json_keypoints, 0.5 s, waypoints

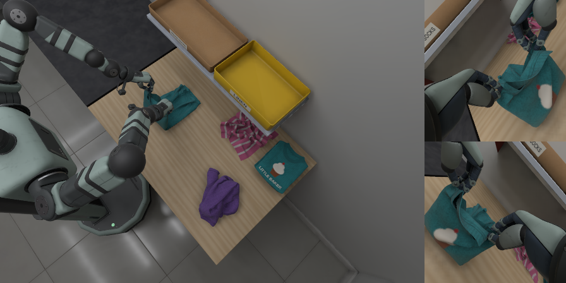R 535 -58 979, 3 15 -99, 97 23 6, 0, tips 14 37 102, 17 49 105, 3 48 104, -11 43 102. L 541 69 980, 3 -15 -99, -96 25 -7, 0, tips 14 -41 101, 21 -46 105, 3 -47 105, -10 -45 100. Base. Camera 360 -531 1963, 24 22 -95, 78 -63 6
{"right": {"points": [531.5, -77.0, 1097.8, 525.2, -60.8, 978.7, 544.6, -56.2, 980.0], "thumb": [14.4, 37.5, 101.8], "index": [16.7, 49.1, 105.3], "middle": [3.4, 47.6, 104.4], "ring": [-10.9, 42.7, 102.1]}, "left": {"points": [537.1, 87.1, 1098.6, 530.9, 71.6, 979.3, 550.2, 66.5, 980.7], "thumb": [13.7, -41.5, 100.7], "index": [20.8, -46.2, 105.2], "middle": [3.2, -46.6, 104.8], "ring": [-10.5, -45.4, 100.3]}, "base": [0.0, 0.0, 0.000]}

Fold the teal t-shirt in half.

{"right": {"points": [597.2, -76.9, 1077.1, 591.1, -60.6, 957.9, 610.6, -56.1, 959.2], "thumb": [16.4, 59.1, 89.9], "index": [16.5, 31.0, 97.3], "middle": [3.9, 40.0, 100.6], "ring": [-10.9, 42.6, 102.1]}, "left": {"points": [602.6, 85.9, 1078.0, 596.7, 70.2, 958.8, 616.0, 65.1, 960.2], "thumb": [16.2, -59.2, 90.6], "index": [16.2, -29.9, 97.3], "middle": [3.4, -39.6, 101.3], "ring": [-10.5, -45.3, 100.3]}, "base": [0.1, -0.2, 0.000]}
